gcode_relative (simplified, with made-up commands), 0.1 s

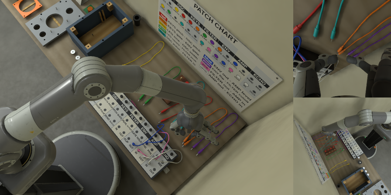R 572 -422 57, -24 -27 -93, 53 -84 11, 23, tips 0 -24 158, 30 123 159, 0 22 160, -30 124 157. Base. Camera 311 -425 1184, 23 22 -95, 66 -75 -2

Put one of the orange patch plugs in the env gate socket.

G91 G1 X-2.6 Y-1.6 Z-9.3 A-0.1 B0.6 C-0.2 S22.7
